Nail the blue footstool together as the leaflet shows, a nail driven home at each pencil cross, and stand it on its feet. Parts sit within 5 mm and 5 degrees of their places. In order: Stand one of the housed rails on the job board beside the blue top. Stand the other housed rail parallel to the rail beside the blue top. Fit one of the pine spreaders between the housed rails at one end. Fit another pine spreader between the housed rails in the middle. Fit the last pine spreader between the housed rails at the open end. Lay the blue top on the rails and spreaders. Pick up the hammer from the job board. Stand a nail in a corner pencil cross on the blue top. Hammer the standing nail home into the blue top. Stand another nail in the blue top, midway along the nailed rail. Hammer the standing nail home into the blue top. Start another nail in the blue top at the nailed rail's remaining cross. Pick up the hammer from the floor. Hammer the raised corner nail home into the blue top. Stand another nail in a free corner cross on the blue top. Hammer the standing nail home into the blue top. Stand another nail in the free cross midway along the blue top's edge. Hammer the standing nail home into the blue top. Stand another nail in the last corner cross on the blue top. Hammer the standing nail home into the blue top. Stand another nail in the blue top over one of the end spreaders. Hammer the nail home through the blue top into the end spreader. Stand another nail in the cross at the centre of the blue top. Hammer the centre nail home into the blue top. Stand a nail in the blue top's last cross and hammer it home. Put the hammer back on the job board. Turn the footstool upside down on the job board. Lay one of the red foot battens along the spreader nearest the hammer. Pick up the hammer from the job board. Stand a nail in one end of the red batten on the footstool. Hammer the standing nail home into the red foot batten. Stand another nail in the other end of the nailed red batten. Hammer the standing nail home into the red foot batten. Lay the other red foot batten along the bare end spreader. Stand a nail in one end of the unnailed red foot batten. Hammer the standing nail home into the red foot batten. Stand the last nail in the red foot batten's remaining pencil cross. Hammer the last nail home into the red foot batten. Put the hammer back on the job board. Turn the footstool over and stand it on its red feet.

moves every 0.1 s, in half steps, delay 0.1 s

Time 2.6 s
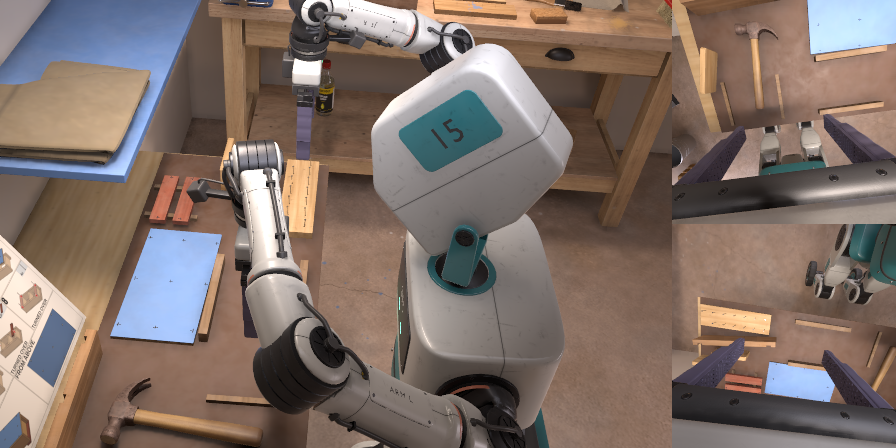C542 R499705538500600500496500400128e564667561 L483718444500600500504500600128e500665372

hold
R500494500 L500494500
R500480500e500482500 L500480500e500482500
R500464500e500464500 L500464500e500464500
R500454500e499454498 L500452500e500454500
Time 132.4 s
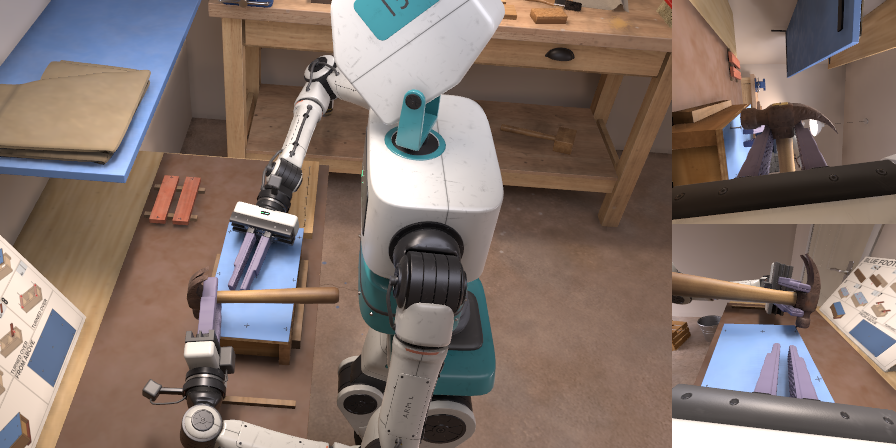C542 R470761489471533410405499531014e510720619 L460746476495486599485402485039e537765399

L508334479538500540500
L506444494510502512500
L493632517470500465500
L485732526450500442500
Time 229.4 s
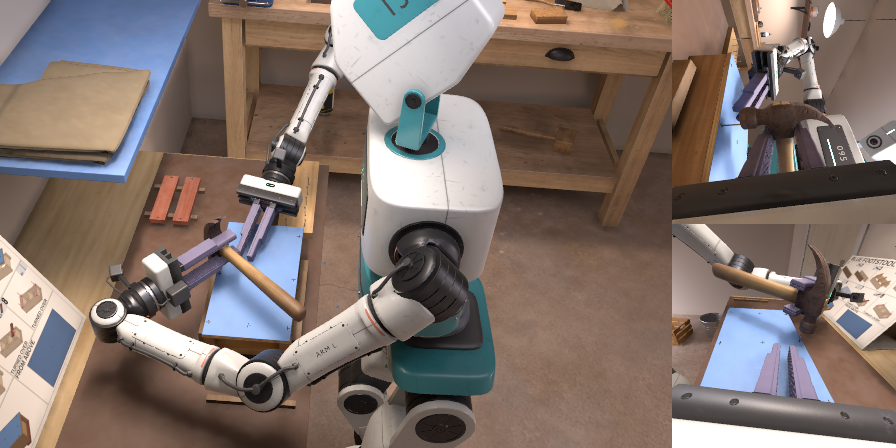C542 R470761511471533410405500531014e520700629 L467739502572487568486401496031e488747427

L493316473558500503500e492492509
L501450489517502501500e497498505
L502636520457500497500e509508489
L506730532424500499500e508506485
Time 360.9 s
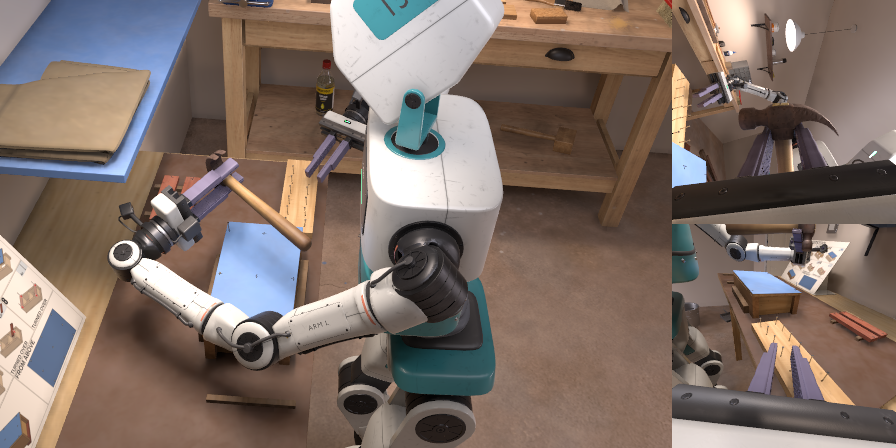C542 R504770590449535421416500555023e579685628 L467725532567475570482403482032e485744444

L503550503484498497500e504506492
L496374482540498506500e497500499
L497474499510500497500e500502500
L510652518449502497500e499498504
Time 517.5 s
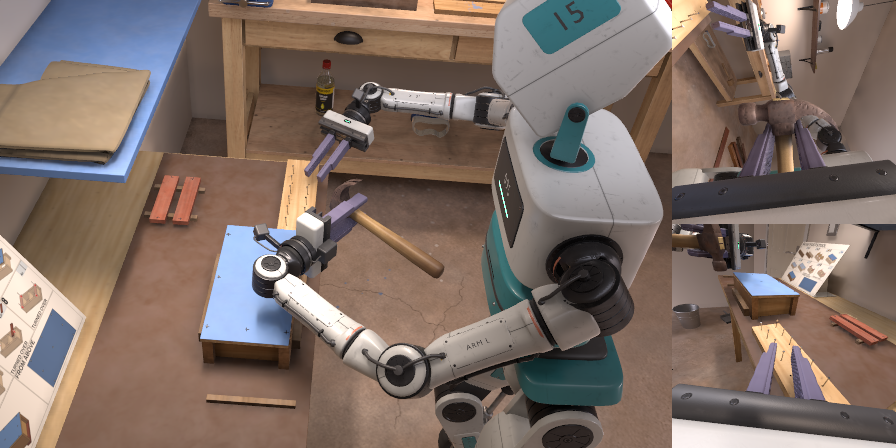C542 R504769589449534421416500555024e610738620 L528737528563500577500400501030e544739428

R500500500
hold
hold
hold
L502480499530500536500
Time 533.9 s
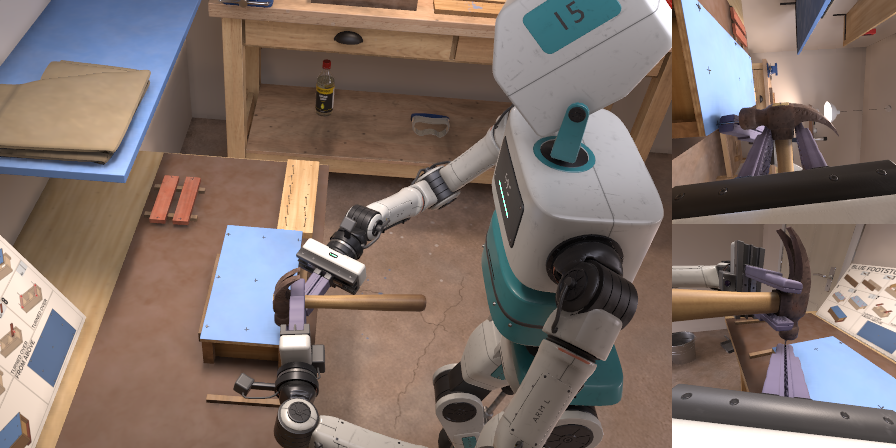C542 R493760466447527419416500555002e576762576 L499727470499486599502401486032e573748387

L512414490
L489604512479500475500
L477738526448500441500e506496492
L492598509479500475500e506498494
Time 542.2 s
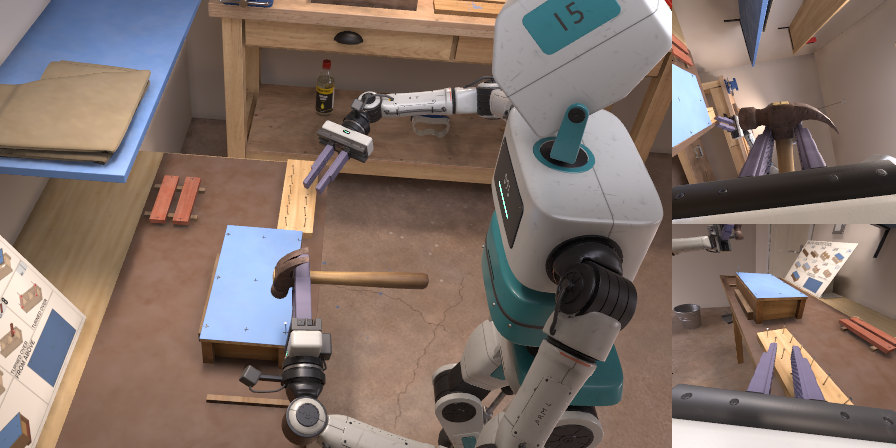C542 R503770580449534421416500554024e611731624 L499719469494467594508406467031e576755392

L486736530453500437500
L497584509485500478500
L508372485524498536500e488500510
L502440493513500515500e498500501
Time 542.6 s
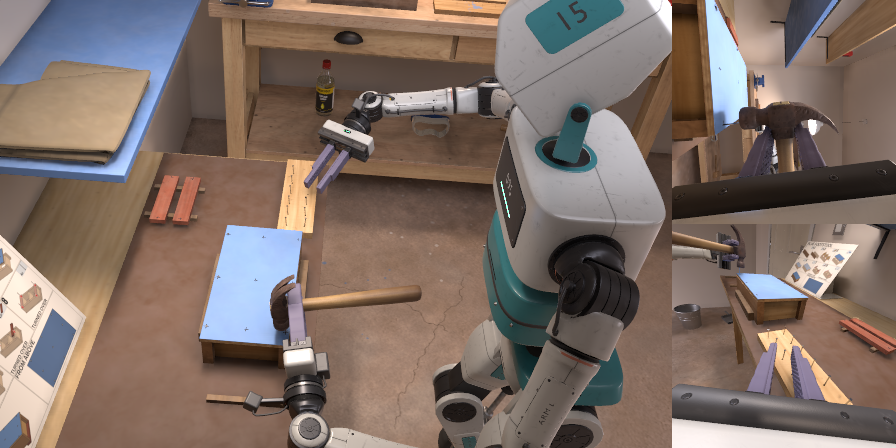C542 R504769580449534421416500554024e611731624 L498740471490481598491402480031e578756392

L495636516469502462500e503490484
L500580506487500479500e509502495
L507368481527498538500e490504514
L500438494512500517500e497502503
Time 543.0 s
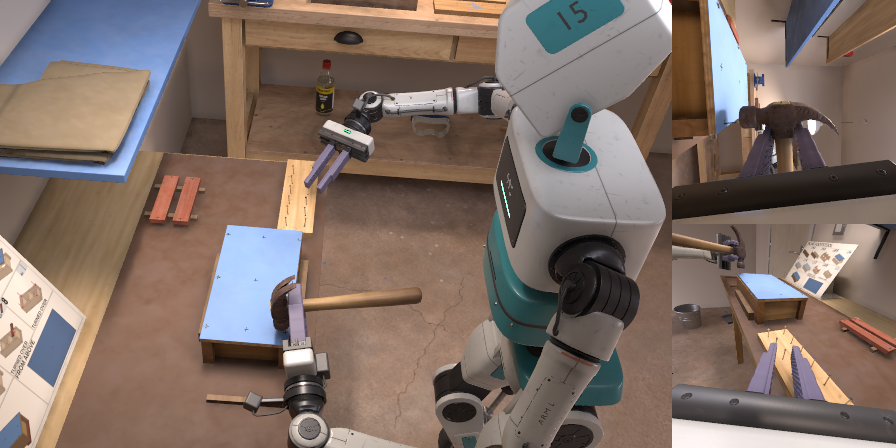C542 R504769580449534421416500554024e611731624 L498740471489481598490403480031e578756392

L495636518467502462500e505492484
L501584508483500478500e510498491
L506366479527498538500e491502511
L501436491514500517500e497502505
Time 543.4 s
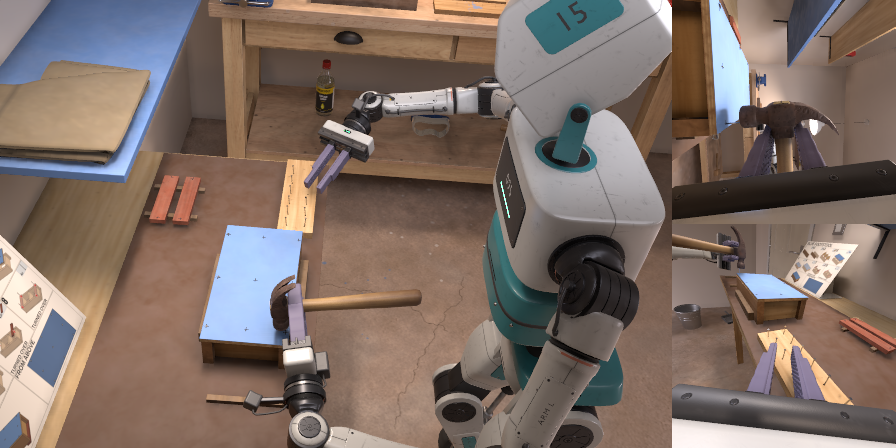C542 R504769580449534421416500554024e611731624 L498740471489482598490402481031e578756392

L495636518469500462500e506492486
L501584508485500478500e510500493
L509362481529500539500e489504512
L501434491514500519500e495502504
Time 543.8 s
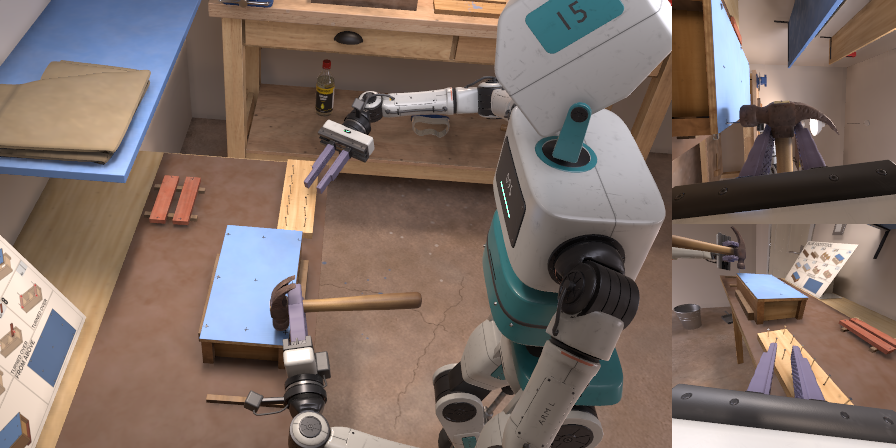C542 R504769580449534421416500554024e611731624 L498740471489482598490402481031e578756392

L495638516469500462500e505492488
L499584509485500478500e508500493
L509360481529500537500e489504512
L501434491514500517500e497502505
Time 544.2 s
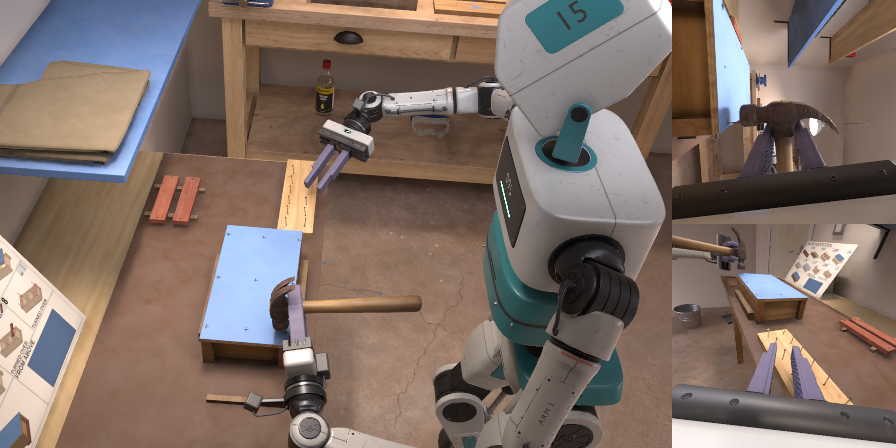C542 R504770580449534421416500554024e611731624 L498740471489481598490402480031e578756392

L495638516470500464500e505492488
L499584509485500480500
L507360481529500537500
L501432491514500517500e497502503
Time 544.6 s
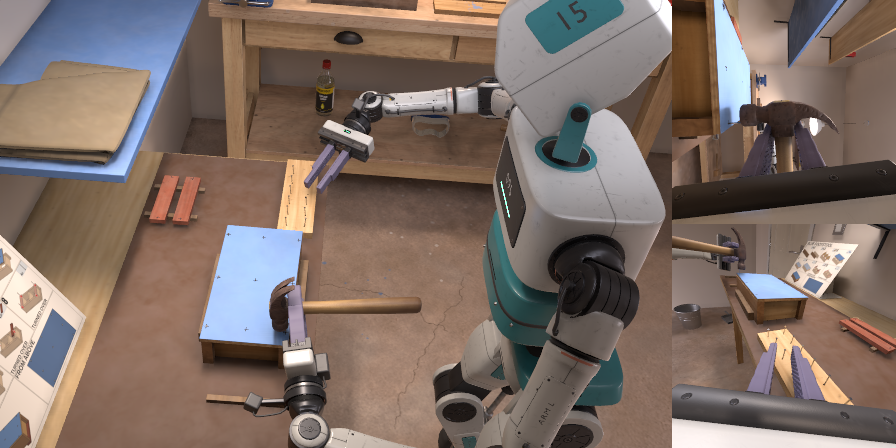C542 R504769580449534421416500554024e611731624 L498741471489481598490402480030e578756393

L497638518467500462500e505490484
L501584508483500478500e510498491
L509356481529500539500e489502512
L501430491516500518500e495504506
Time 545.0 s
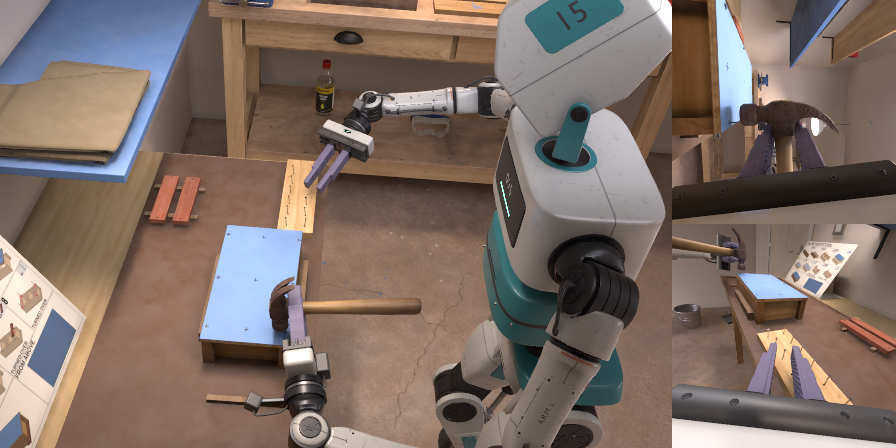C542 R504769580449534421416500554024e611731624 L498741471489483598490402481030e578756392

L495640516470500464500e505494488
L499586509485500478500e508500493
L509354481531500538500e489502512
L502430493516500518500e497502505
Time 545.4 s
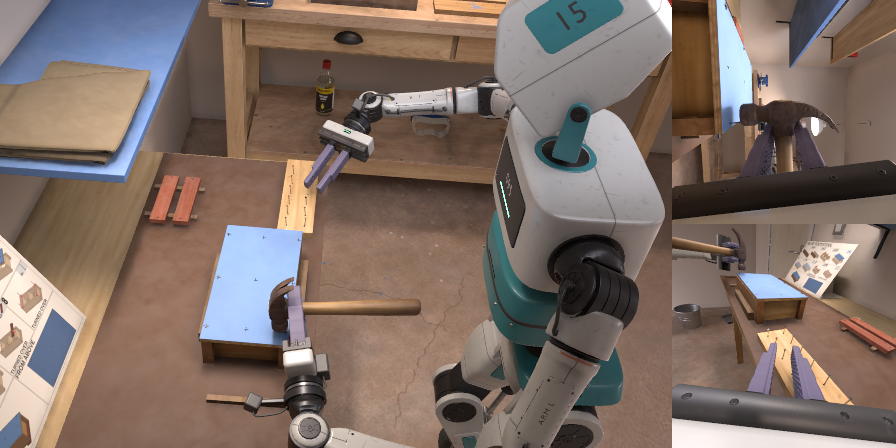C542 R503769580449534421416500554024e611731624 L498741471489482598489402481030e578756392

L495640518469500462500e505494488
L498586507485500478500e508500493
L508348479530500541500e487502512
L513362481510502543500e486484488
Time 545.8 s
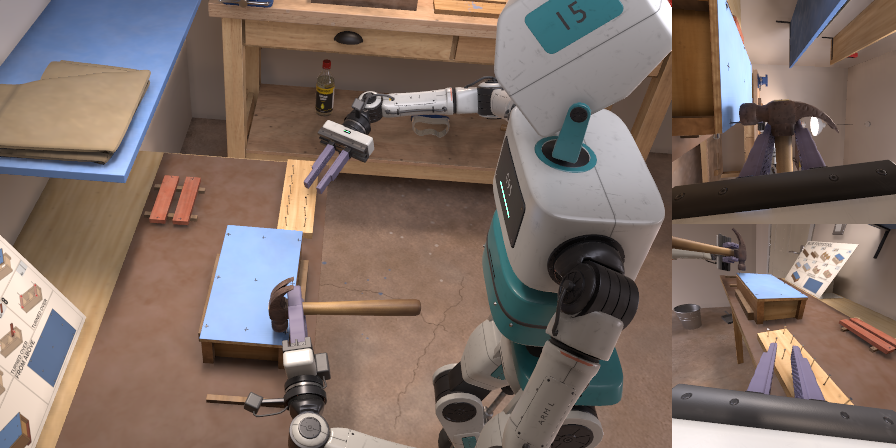C542 R503769580449534421416500554024e611731624 L498741471489482598490402481030e578756392

L512510498453500511500e491452446
L505580503449498491500e501458451
L499538498478498497500
L500504500
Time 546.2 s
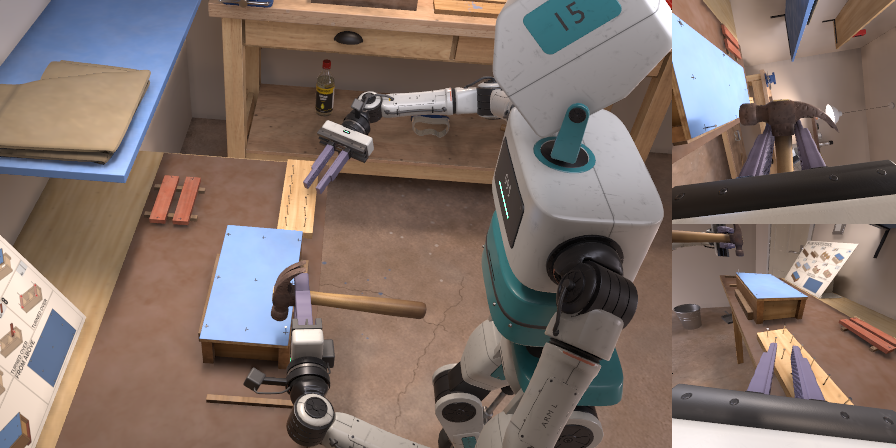C542 R503769579449534421416500554024e611731624 L499737470491499600500400499030e577748384

hold
L502494499501500502500
L516474499498500539500
L535450499493502584500
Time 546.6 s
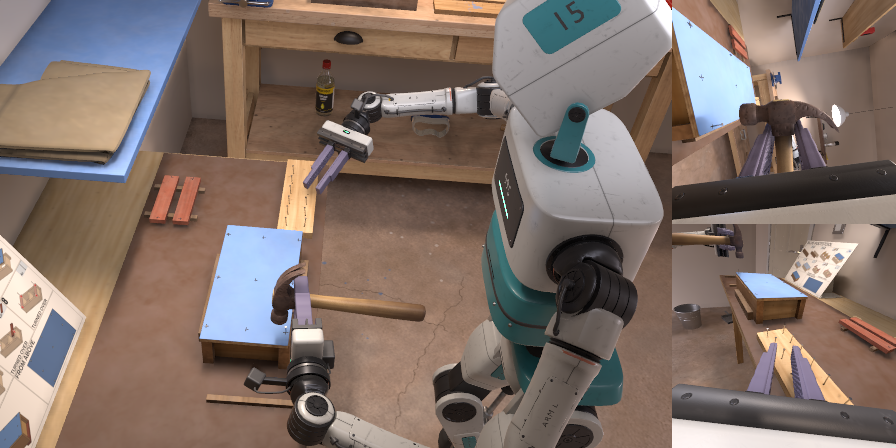C542 R503769580449534421416500554024e611731624 L499736470491500600504400501030e578749383

L539444498490502608500
L531456499491500612500e515516508
L523468499493500609500e511520513
L521472500492502607500e506520519
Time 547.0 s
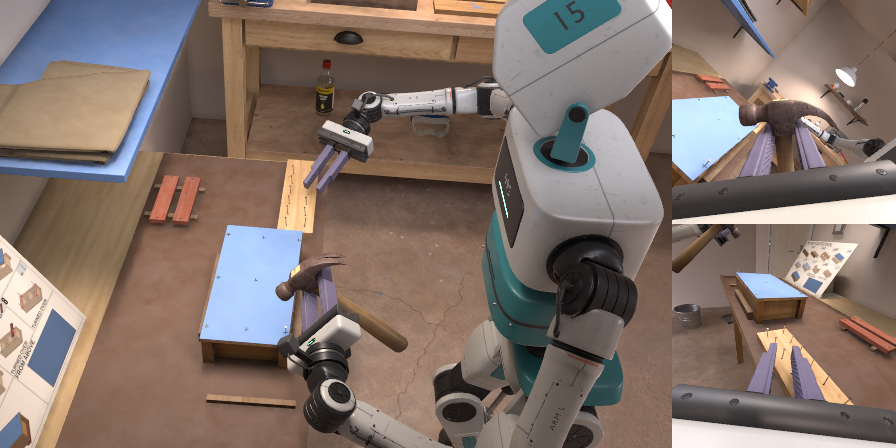C542 R503769580449534421416500554024e611731624 L507726470491500600575434507030e582752385

L515480500494502573500
L504492501496500528511
hold
L501498502502500499500
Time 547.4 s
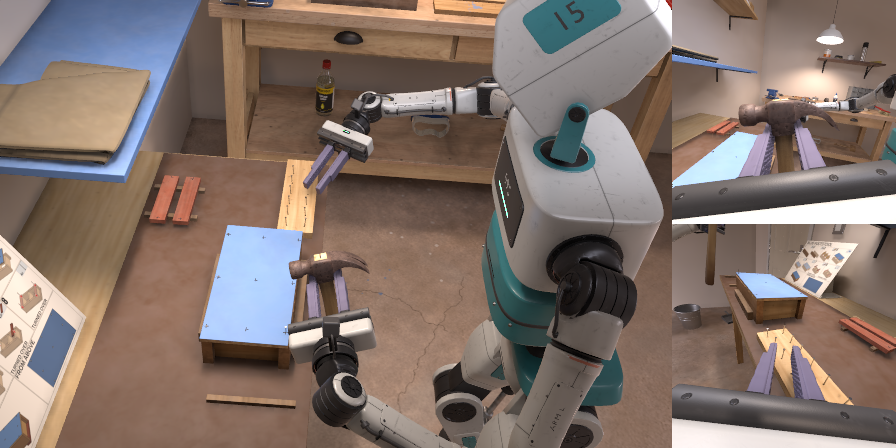C542 R503769580449534421416500554024e611731624 L509723470491501600596473508030e582754387

hold
L502496499500500500460
L500498500500500500460
L500498500500500500460
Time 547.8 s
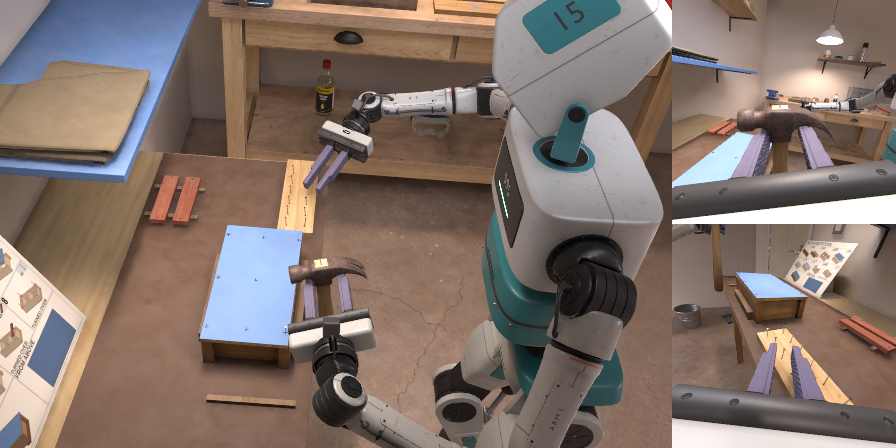C542 R503769580449534421416500554024e611731624 L509723470491500600596472508042e582754387

hold
hold
hold
hold
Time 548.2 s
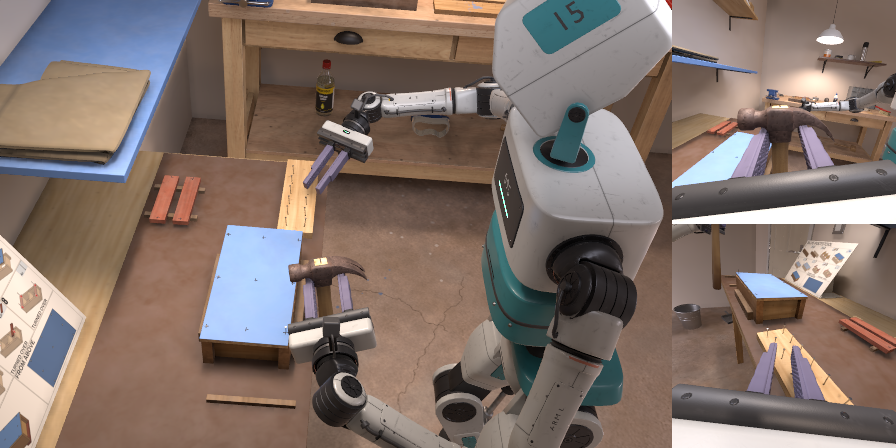C542 R503769580449534421416500554024e611731624 L509723470491500600596472508042e582754387

hold
L500498500500500500490
L500498500500500500490
L500498500501500497490
L494508500503500463500
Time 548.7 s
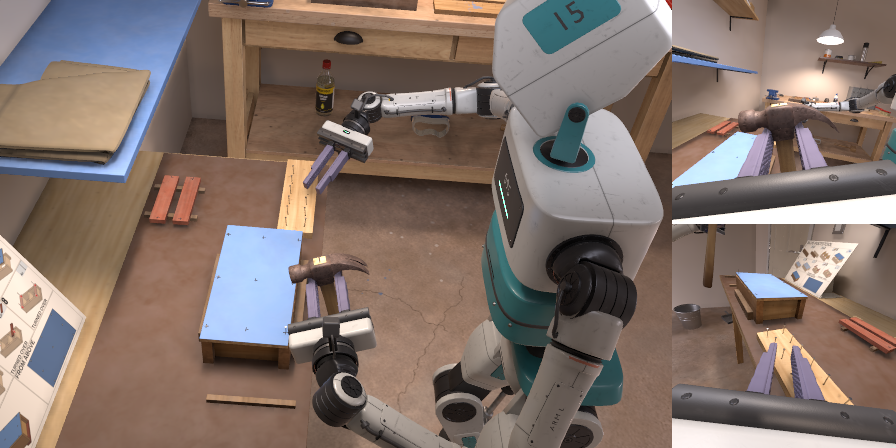C542 R503769580449534421416500554024e611731624 L509723470491500600596472508032e582754387

L485518500507500416500
L481526500510500392500
L477530501509498390500
L469542501509500390500
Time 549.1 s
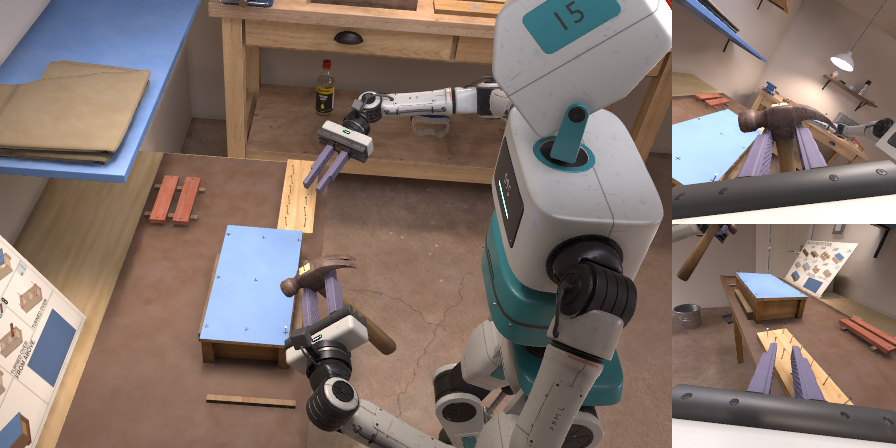C542 R503769580449534421416500554024e611731624 L506728470491500600560420505032e580751384

L461552502510500392500e476482497
L469540501506500427500e480488498
L487514500502498472500e493494498
Le499498498
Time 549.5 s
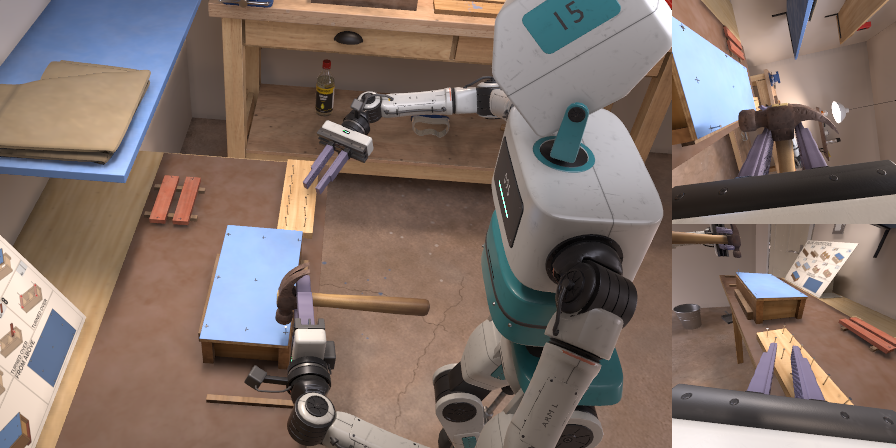C542 R503770580449534421416500554024e611731624 L499737470492500600500400500032e577748384

L502498499498500501500
hold
L500494500503500501500
L501452497528502510500
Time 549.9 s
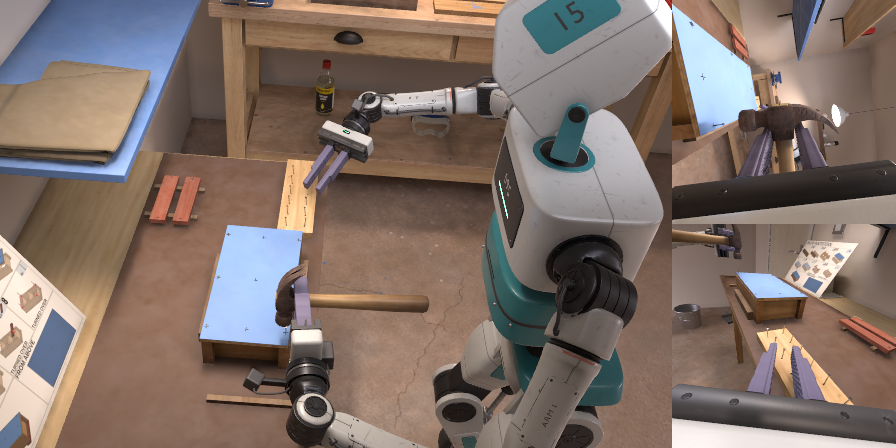C542 R503770580449534421416500554024e611731624 L499737470491500600500400500032e577748384

L500404494560502517500
L498418492551502515500
L499476498520500504500
L492610515480500471500
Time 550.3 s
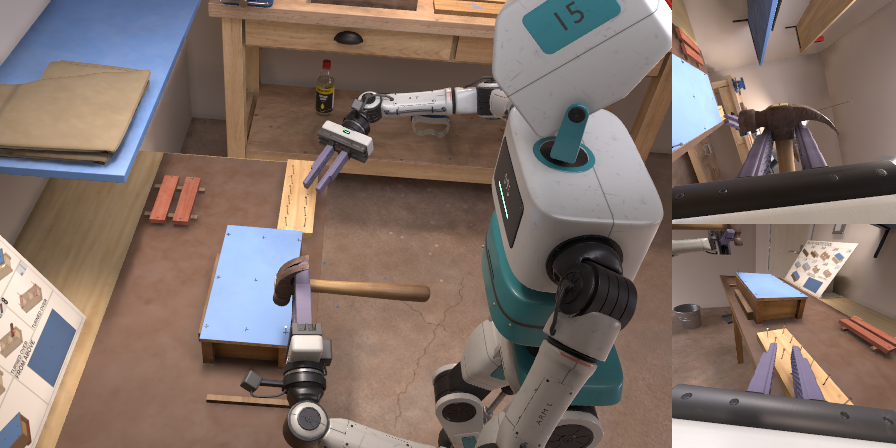C542 R503770580449534421416500554024e611731624 L499724469494470595509405470032e576755393

L486740530450500436500e515494481
L495600510481500474500e509498489
L509372482524498536465e494502506
L510334480535500544500e488506514
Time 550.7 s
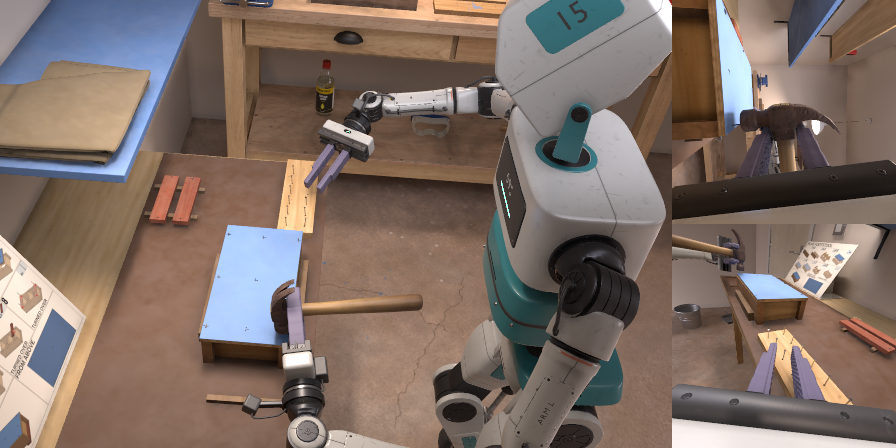C542 R504769580449534421416500554024e611731624 L498743471490484598492402483032e578756392

L509402489
L498598513479500473500
L484736528451500438500e514494483
L495598510481500474500e506498492
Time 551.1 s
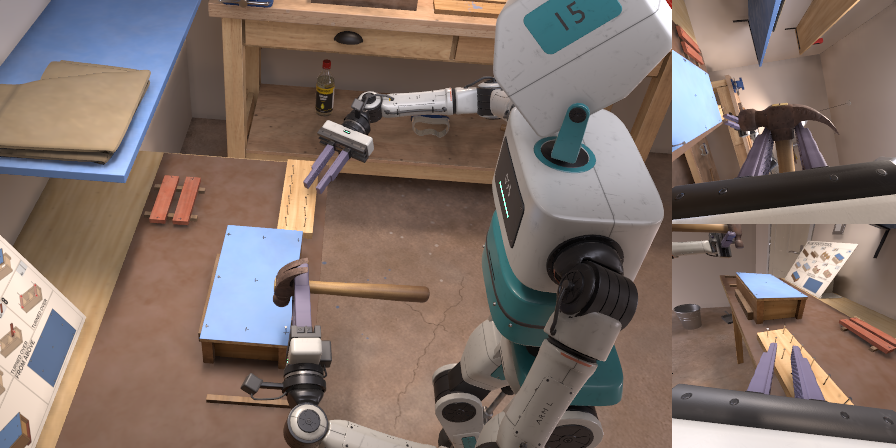C542 R503769580449534421416500554024e611731624 L497741471490483598493402483032e578755391

L510370484525498538500e494502508
L512332479535502545500
L508404487
L497598511479500473500
